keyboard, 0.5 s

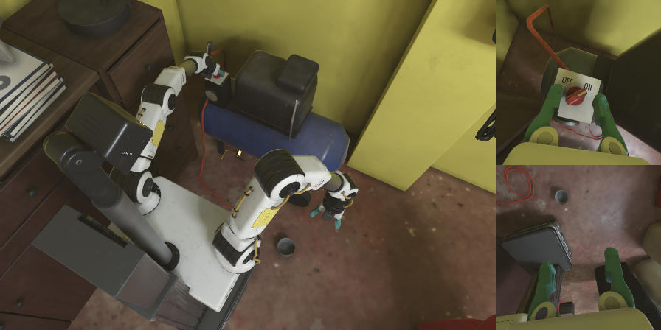R 259 1061 371, -8 99 -15, 88 0 -48, 72. L -136 1087 1051, 25 83 50, 90 0 -44, 44. Camera 1722, 0 88 48, 100 0 0

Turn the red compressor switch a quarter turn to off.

L> d4 f5 s16
